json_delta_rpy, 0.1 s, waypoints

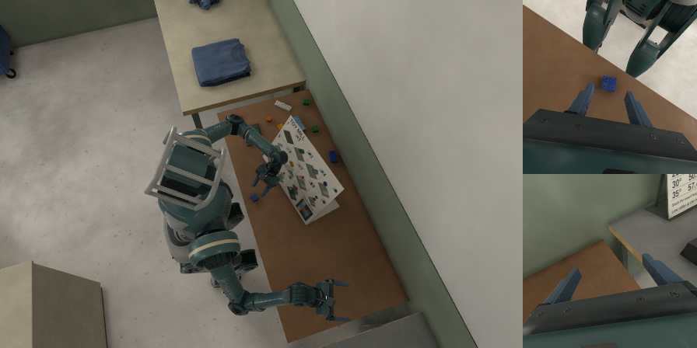R 455 -504 189, 81 -33 -48, -37 -93 1, 110. L 294 78 69, -54 -21 -82, -37 93 0, 56. Base. Camera 147 -514 1503, 12 42 -90, 95 -30 -2

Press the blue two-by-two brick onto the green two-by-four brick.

{"right": {"position": {"x": -0.7, "y": 0.0, "z": 0.0}, "rotation": {"roll": -0.3, "pitch": 0.1, "yaw": 0.2}}, "left": {"position": {"x": -12.5, "y": -6.6, "z": -20.0}, "rotation": {"roll": 0.0, "pitch": 0.0, "yaw": 0.1}}, "base": {"forward": 0.4, "left": -0.1, "turn_left": 0.0}}
